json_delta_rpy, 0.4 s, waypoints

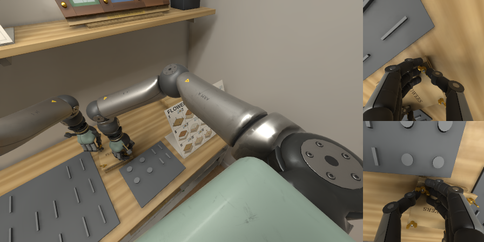R 553 10 66, 0 1 -100, -30 95 1, 16, tips 0 -14 144, 23 12 146, 0 19 147, -23 12 146. L 675 125 68, 0 0 -100, 84 -55 0, 9, tips 0 15 145, 23 -10 146, 0 -12 147, -23 -11 145. Base. Head -34 49. Camera 121 -43 696, 54 -37 -75, -56 -83 0

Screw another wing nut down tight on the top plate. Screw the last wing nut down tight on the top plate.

{"right": {"position": {"x": -1.3, "y": -1.2, "z": -6.0}, "rotation": {"roll": -0.4, "pitch": 0.1, "yaw": 0.3}, "grip": 0.01, "thumb": {"thumb_x": 0.0, "thumb_y": 4.1, "thumb_z": -1.1}, "index": {"index_x": 0.0, "index_y": -0.3, "index_z": -0.1}, "middle": {"middle_x": 0.0, "middle_y": -6.3, "middle_z": -1.2}, "ring": {"ring_x": 0.0, "ring_y": 0.5, "ring_z": -0.3}}, "left": {"position": {"x": -0.5, "y": -0.6, "z": -0.9}, "rotation": {"roll": 0.0, "pitch": 0.0, "yaw": -11.8}, "grip": 0.00, "thumb": {"thumb_x": 0.0, "thumb_y": -2.0, "thumb_z": 0.0}, "index": {"index_x": 0.0, "index_y": -0.4, "index_z": 0.0}, "middle": {"middle_x": 0.0, "middle_y": 3.6, "middle_z": -1.2}, "ring": {"ring_x": 0.0, "ring_y": -1.0, "ring_z": 1.0}}, "base": {"forward": -0.1, "left": 0.0, "turn_left": 0.0}, "head": {"pan": 0.1, "tilt": 0.0}}
